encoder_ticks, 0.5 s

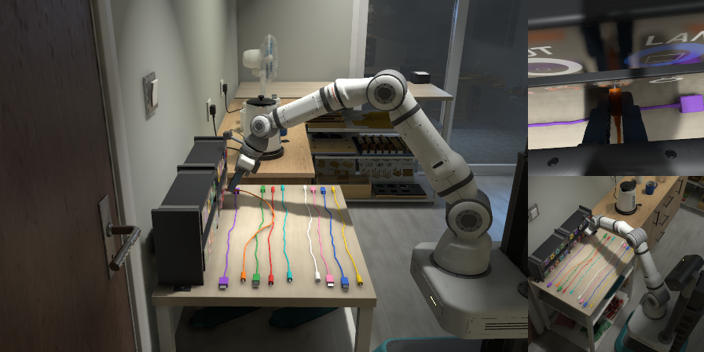R joints 22 32 84 15 38 -28, 714 -223 59, 47 -2 -88, -5 -100 -1, 11. Torso joints 275. Base. Camera 638 1154 624, -2 -93 -36, -100 2 -1
2295,2413,3006,2214,2481,1728,11,275,0,0,2048

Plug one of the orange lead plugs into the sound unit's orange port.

2294,2415,3005,2224,2463,1721,0,275,0,0,2048
